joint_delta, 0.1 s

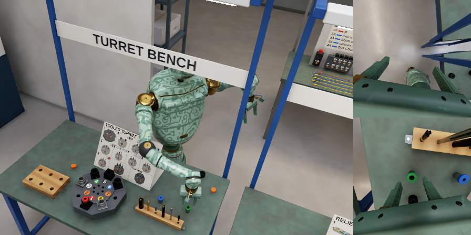R joints 77 28 -83 63 108 -99 100, 574 -223 96, -1 -1 -100, -56 -83 1, 51. L joints 73 86 -45 139 133 -125 111, 339 368 330, 31 11 -94, 30 -95 -1, 110. Torso joints 402. Base. Camera 1364 -877 1511, -65 43 -63, 50 86 7

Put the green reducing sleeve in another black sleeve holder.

R478485501475471532478500 L500501500500500501499500 B500500500
